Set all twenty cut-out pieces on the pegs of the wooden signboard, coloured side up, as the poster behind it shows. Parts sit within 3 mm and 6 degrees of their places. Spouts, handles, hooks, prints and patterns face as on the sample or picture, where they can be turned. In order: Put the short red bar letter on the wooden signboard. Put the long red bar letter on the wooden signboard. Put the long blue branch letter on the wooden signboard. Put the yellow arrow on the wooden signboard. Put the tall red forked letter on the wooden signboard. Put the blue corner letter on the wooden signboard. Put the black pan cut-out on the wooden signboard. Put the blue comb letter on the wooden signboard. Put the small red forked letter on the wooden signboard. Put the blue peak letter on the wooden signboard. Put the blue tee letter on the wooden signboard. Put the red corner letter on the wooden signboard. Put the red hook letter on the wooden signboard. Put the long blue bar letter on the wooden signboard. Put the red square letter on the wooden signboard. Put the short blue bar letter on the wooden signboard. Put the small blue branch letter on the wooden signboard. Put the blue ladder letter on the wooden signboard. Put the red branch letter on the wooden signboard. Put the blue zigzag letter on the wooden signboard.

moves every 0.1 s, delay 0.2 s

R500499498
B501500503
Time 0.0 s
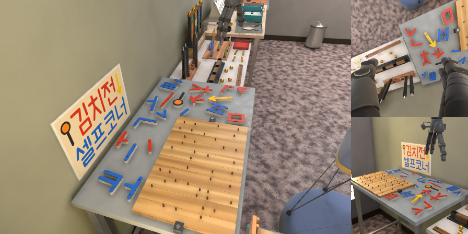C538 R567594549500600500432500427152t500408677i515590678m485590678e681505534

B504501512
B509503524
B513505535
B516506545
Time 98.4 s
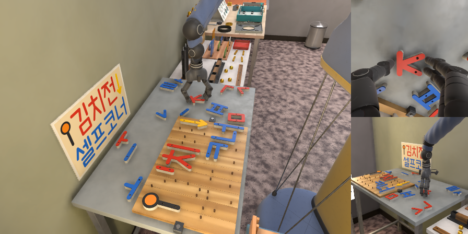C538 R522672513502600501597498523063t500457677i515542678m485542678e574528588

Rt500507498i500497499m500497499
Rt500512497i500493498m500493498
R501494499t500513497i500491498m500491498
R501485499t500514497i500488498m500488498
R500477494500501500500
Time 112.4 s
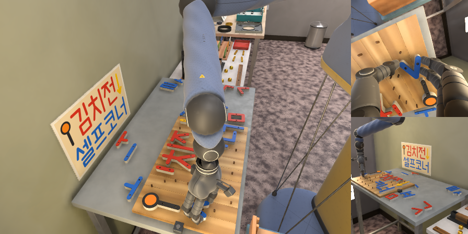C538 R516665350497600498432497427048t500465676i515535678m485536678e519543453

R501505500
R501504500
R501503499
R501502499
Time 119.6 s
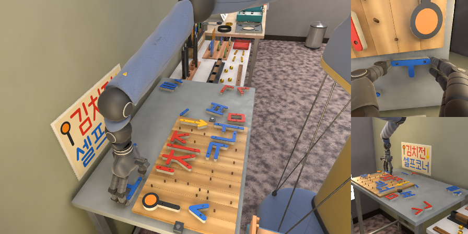C538 R455671376499600499453498412096t500443677i515560678m485564678e518540456

R519474504
R531478509
R543486512
R550492514500499499500e500495536
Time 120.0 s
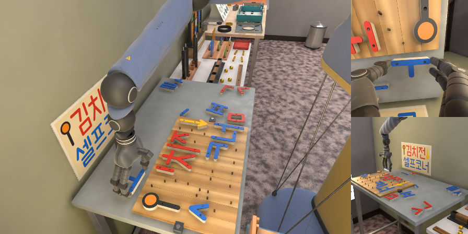C538 R463661379499600499453498412096t500443677i515560678m485564678e517532466

R555497515e501497534
R556500515500499499500e502501532
R557500515500499499500e503502530
R557500516e503502526
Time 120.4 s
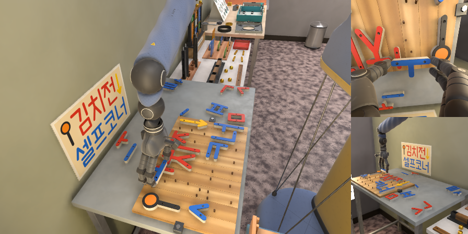C538 R485659386498600498454498411096t500443677i515560678m485564678e516530483

R557500516501499499500
R557500515501498499500
R556500515
R556500515e504504520
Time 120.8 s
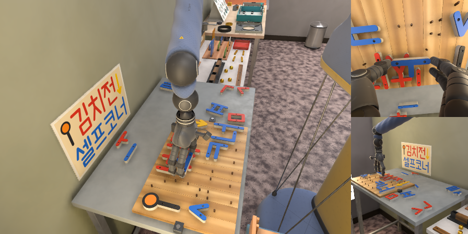C538 R510658394498600499456498410096t500443677i515560678m485564678e518530495

R556500515500499498500e504504516
R555501515e504506514
R554503515501499499500e503508511
R547505513e502509508
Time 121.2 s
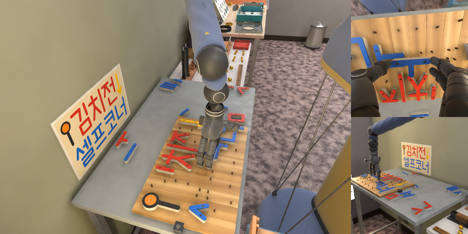C538 R533659402499600498457498410096t500443677i515560678m485564678e519532502

R538508510e502511505
R525508506500499499500
R514506503
R507504501
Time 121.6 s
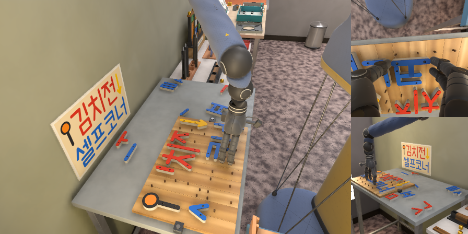C538 R550662408499600498458498409096t500443677i515560678m485564678e520536504

hold
hold
hold
R500499499
R500501499501500500500
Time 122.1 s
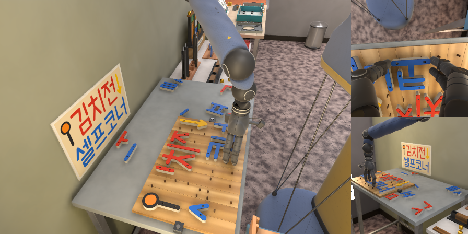C538 R551663409499600498458498409096t500443677i515560678m485564678e520537504

R500503499
R501504499
R501504499
R501504499500500501500
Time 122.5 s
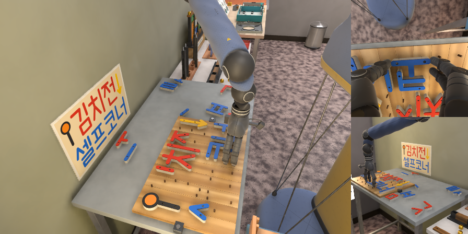C538 R551665409499600499458499409096t500443677i515560678m485564678e520538504

R501505499
R501505499
R501504499
R501503499
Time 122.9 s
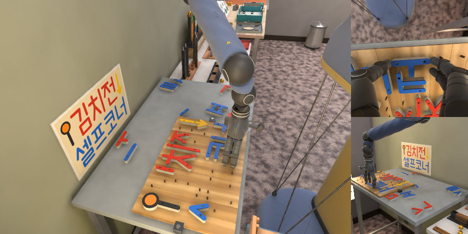C538 R551667409499600499458499409096t500443677i515560678m485564678e520540503

R501502499
hold
hold
Rt500497500i500503500
Rt500495500i500505500
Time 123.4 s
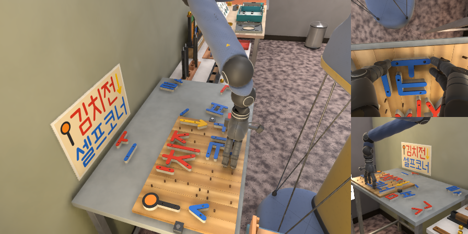C538 R551668409499600499458498409097t500443677i515560678m485564678e520541503

Rt500494500i500506500
Rt500497500i500503500
Ri500499500
Rt500501500i500497500
hold
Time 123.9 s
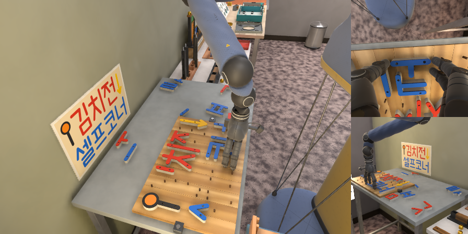C538 R551668408499600499458499409103t500439677i515564678m485564678e520541503

hold
Rt500499500
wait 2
R501493499
R501487499
R501484499
R501485499e499487503
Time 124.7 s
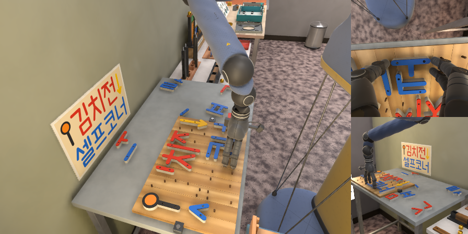C538 R551666409499600499458498409103t500438677i515563678m485564678e520539504

R501491499
hold
hold
R501499499
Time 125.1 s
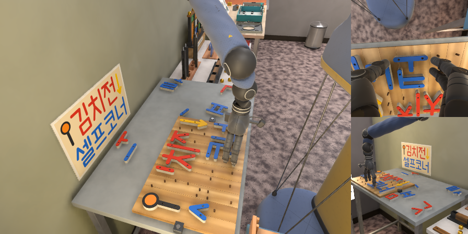C538 R551662409499600499458499409103t500438677i515563678m485564678e520536503

R501498500500501500500t500502500i500497500m500497500
R502496508500504500500t500510500i500489500m500489500
R504495519500508500500i500489500m500489500
R506495534500513500500t500507500i500489500m500489500
R507495548500518500500t500504500i500489500m500488500e518496555
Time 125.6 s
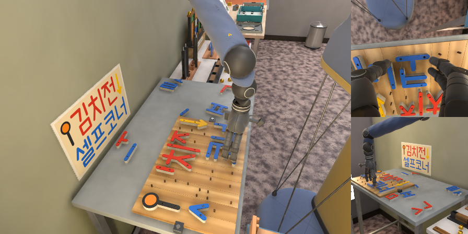C538 R552661415499600499450498413085t500447677i515553678m485555678e521535508

R508496557499522500500t500503500i500488500m500488500e526495566
R509497561499524501500t500508500i500488500m500488500e533498569
R509498562500524500500t500511500i500488500m500488500e538498570
R509499562501524500500t500512500i500487500m500488500e541496568
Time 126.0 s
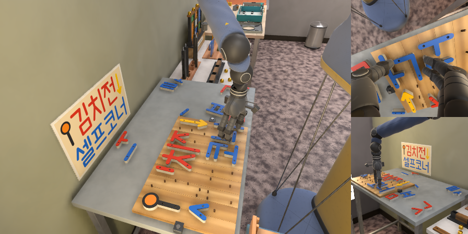C538 R554660437498600498427497431068t500451677i515541679m485542678e530534535

R509499560501524500500t500512500i500487500m500487500e545496564
R508499559500523501500t500512500i500493500m500488500e552496564
R508499558500522501500t500513500i500494500m500494500e556496560
R508499557501522500500t500502499i500497499m500498499e557496556
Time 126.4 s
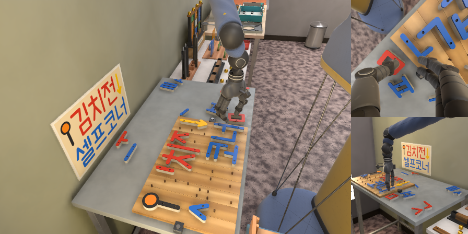C538 R556660468496600498406496466035t500468677i515527679m485526678e549532565

R508499557501522500500t500502500m500498500e561497551
R508499556501522501500t500503499i500497499m500497499e564496548
R509499557500522501500t500510498i500494499m500494499e569494543
R509498558500523500500t500513496i500491497m500491497
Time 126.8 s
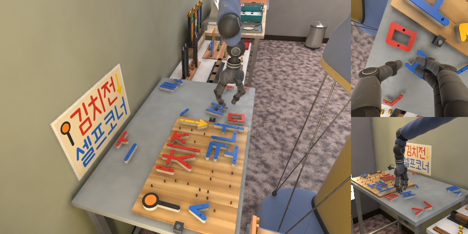C538 R558660490496600500400496495029t500472677i515524678m485524678e575530588

R508499559501523500500t500500501i500500501m500499500
R508500559501523501500i500504501m500504501
R508503555501522501500i500505502m500505502
R507505548501519501500
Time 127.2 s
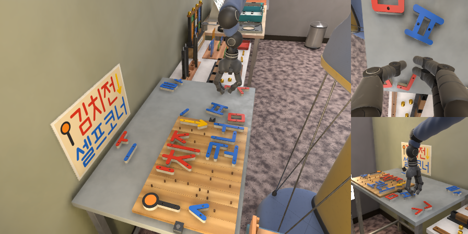C538 R561660520496600501406495534022t500477676i515521678m485521677e605528605

R505507536501514500500
R503507522501509500500
R501504510501504501500
R501501503
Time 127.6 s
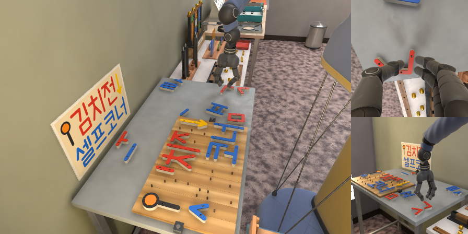C538 R562664534496600503414495551024t500476677i515522678m485523678e622529610

hold
R502499498500500500500
hold
R501501499
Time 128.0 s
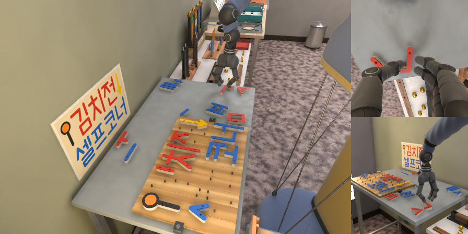C538 R562664535495600503414495551024t500476677i515522678m485523678e623529610

R500506499e497500499
R500510499e495499499
R499512499e495501499
R501512499e497503499
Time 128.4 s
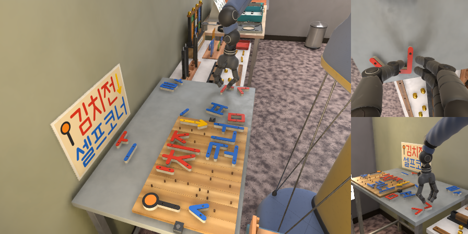C538 R562668535495600503414495551024t500476677i515522678m485523678e621529610

R501509499e499504499
R501504499e501502500
Re502501500
hold
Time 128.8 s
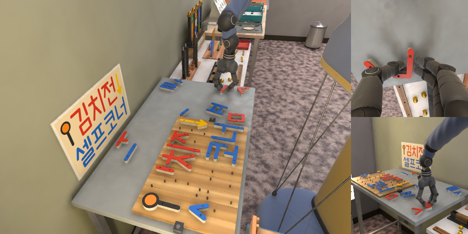C538 R562672535496600503414495551024t500476677i515522678m485523678e619530609

hold
R501499499
Rt500505500i500495500m500495500
hold
Rt500505500i500495500m500495500
Rt500505500i500495500m500495500
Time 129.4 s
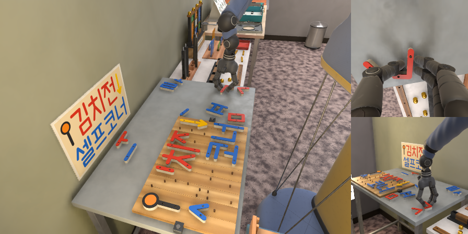C538 R562672535495600503414495551016t500480677i515519678m485519678e619530609

Rt500505500i500495500m500495500
Rt500501500i500498500m500498500
Rt500505498i500496498m500496498
Rt500510495i500492496m500492496
Rt500515493i500490495m500490495
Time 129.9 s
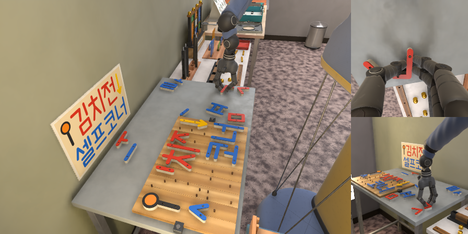C538 R562672535495600503414495551012t500482677i515516679m485516679e619530609

Rt500514494i500490496m500490496
R500494499
R500486499
R500479495500497500500
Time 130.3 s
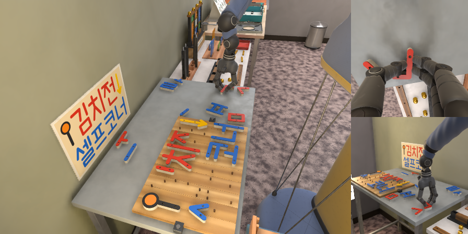C538 R562671535495600503414495551009t500484676i515515678m485515678e619530609

R498475489500491500500
R493476479500481500500
R486481468501469500500
R482488458501459499500e455497488
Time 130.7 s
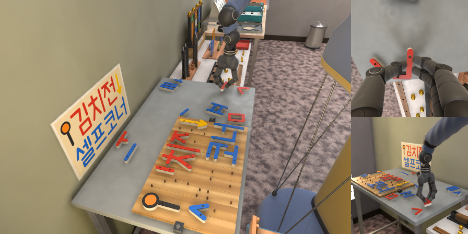C538 R561663532495600502410494542009t500484676i515515678m485515678e619528609

R480495452500454499500e448497483
R480498451500452500500e449499481
R480498450500451500500e448501477
R480498450500451500500e448501475
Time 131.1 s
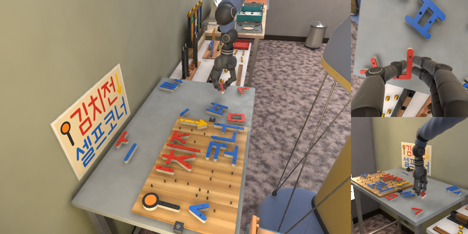C538 R552659510495600499404495471009t500484676i515515678m485516678e596527601

R480499450499451500500e450500471
R480499451499451500500e452499468
R479498450500451500500e450497466
R480499450500451500500e451498462
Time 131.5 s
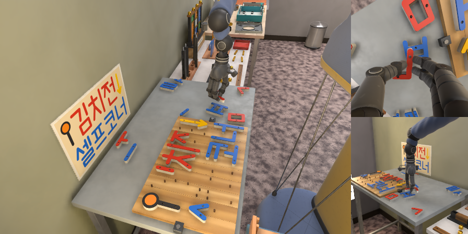C538 R545659491497600496442495419009t500484676i515515678m485516678e572526586

R480499450499451500500e455497461
R480498450499451500500
R479497450499451500500
R480499450500452500500e459496451
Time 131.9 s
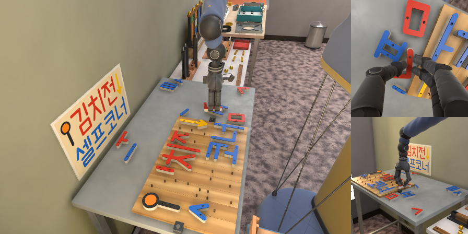C538 R536659469501600494513494401009t500484676i515515678m485516678e550525566

R480500451500453501500e461493448
R481502454499456501500e467495450
R485505461499462500500e474499458
R488506471500471500500
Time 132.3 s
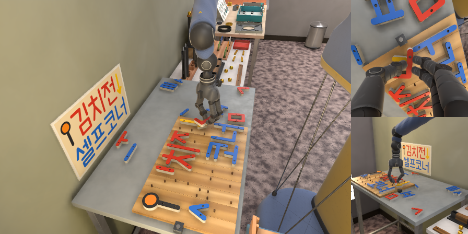C538 R527660445505600497581494441009t500484676i515515678m485516678e533522542

R494507483500482501500
R498505491499491501500
hold
hold
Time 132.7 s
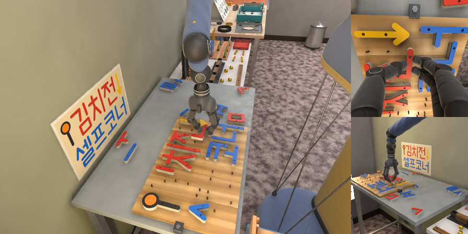C538 R524663436506600498595494468009t500484676i515515678m485515678e528523531

hold
hold
R501500499499500501500
R501500499498500503500
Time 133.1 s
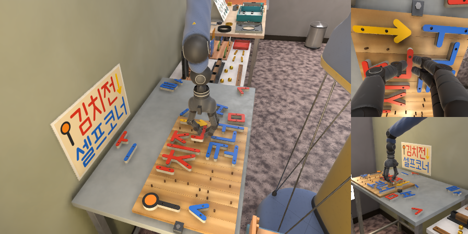C538 R524663436506600498595494469009t500484676i515515678m485515678e528523531

R502501500498500502500
R501503500
R500505499
R500505499
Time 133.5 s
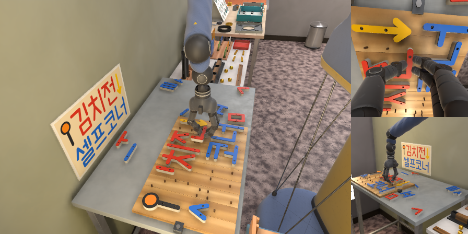C538 R524664436504600495595495469009t500484676i515515678m485515678e529524533

R501504499
R502504499
R502503499
R501503499
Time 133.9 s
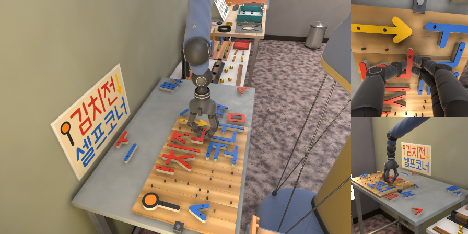C538 R524667436504600495595495469009t500484676i515515678m485515678e529526533

hold
hold
hold
Rt500510496i500492497m500492497
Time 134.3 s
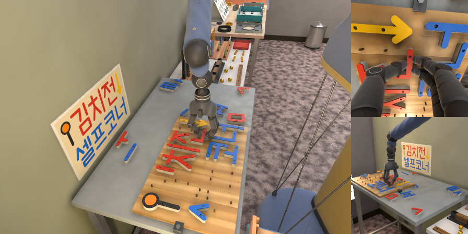C538 R524668436504600495595495469010t500483676i515516678m485516678e529527533

Rt500503499i500497499m500497499
Rt500499500i500501500m500501500
Rt500498500i500502500m500502500
Rt500497500i500503500m500503500
Rt500496500i500504500m500504500
Rt500495500i500505500m500504500
Rm500503500
Rm500502500
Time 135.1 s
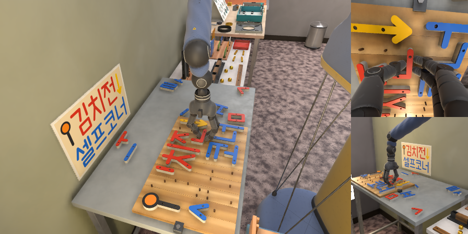C538 R524668436504600495595495469018t500479676i515520678m485520678e529527533

hold
R501498499
R501492499
R502486500
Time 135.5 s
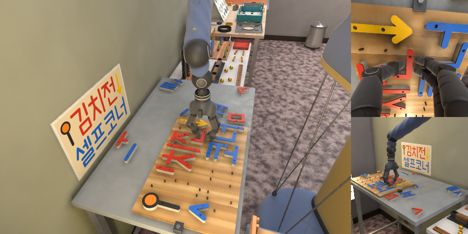C538 R524668436504600495595495469024t500476676i515523678m485522678e529527533

R506484506500498500500e504487510
R512486515500497500500
R520488526500496500500
R528491537501494500500
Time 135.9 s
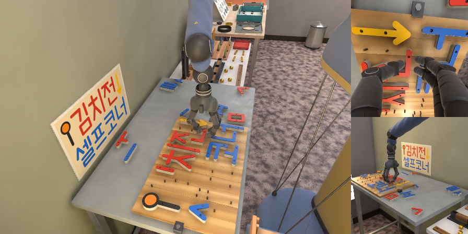C538 R527662441504600495596495472024t500476676i515523678m485522678e531522537

R534495544501493500500e526492540
R536498547501492499500
R537499548501492499500
R537499547501492499500
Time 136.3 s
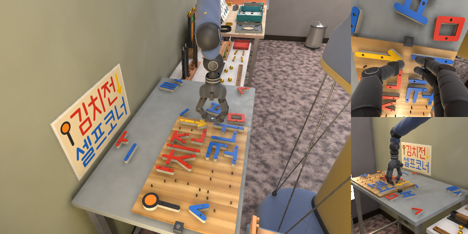C538 R539660459504600496598495482024t500476676i515523678m485522678e542519555

R537499547501492499500e541499544
R536499548501492500500e544498543
R537499548501492500500e550499544
R538499548501492499500e554501543
